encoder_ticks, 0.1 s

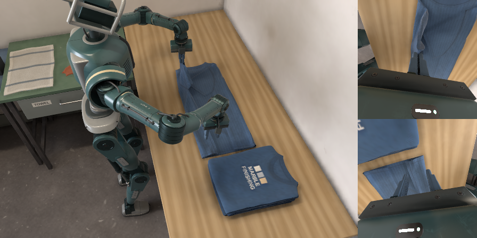R joints 95 56 -114 96 -86 75 -51, 446 -315 953, -11 -1 -99, -99 1 11, 44. L joints 63 43 -64 110 73 -103 142, 425 178 1004, 0 1 -100, 99 -16 0, 2. Torso joints 479. Base. Camera 129 -1148 2114, 13 64 -76, 97 -23 -3
3129,2686,750,3142,1074,2904,1468,44,2760,2532,1320,3305,2878,873,3666,2,479,0,0,2048

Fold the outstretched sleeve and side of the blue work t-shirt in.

3129,2685,750,3142,1074,2904,1468,44,2766,2514,1318,3259,2860,885,3648,0,479,0,0,2048
